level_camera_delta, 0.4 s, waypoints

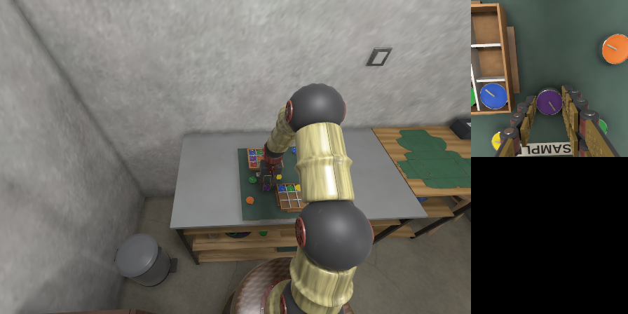R 156 903 559, 0 100 0, -100 0 -5, 35. Base. Camera 943, 0 77 63, 100 0 0

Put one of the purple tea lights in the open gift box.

R538467473500500500497 B500500500
